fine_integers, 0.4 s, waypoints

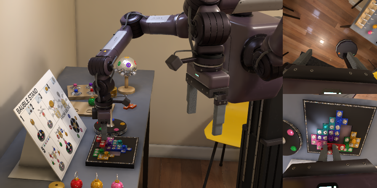R 445 -268 63, 0 0 -100, 27 96 0, 14. L 433 463 456, 0 0 -100, 0 -100 0, 110. Base. Camera 924 1308 899, -35 -86 -37, -93 36 2
44472,-26789,6293,-4355,-31084,-5,1436,43305,46345,45555,31404,-5,-32,11000,0,0,0

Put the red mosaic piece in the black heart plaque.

44384,-26756,5253,-4340,-31085,1,47,43335,46378,45534,31411,-3,-29,11000,3,4,3
